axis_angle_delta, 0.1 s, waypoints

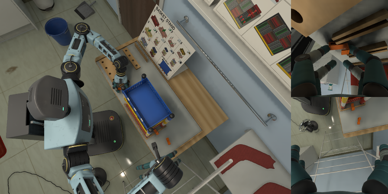R 437 -310 337, 0 0 -100, 98 17 0, 112, tips 19 -86 119, 19 86 119, -19 87 118, -19 -86 119. L 310 172 35, -17 -44 -88, 98 -19 -10, 36, tips 19 24 131, 19 -28 131, -19 -14 128, -19 16 129. Base. Camera 365 -226 1066, 10 29 -95, 98 -19 4

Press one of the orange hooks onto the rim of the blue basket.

right position: 0.0 0.0 0.0; rotation: 0.54 0.46 -0.71 0.2; thumb: 0.0 -0.1 -0.1; index: 0.0 0.1 -0.1; middle: 0.0 0.1 0.0; ring: 0.0 -0.1 0.0
left position: 0.0 0.0 2.0; rotation: -0.51 0.08 0.86 0.3; gripper: 2.1; thumb: 0.0 -0.3 0.0; index: 0.0 0.5 -0.1; middle: 0.0 -0.6 0.2; ring: 0.0 0.6 0.2
base: 0.0 0.1 0.0
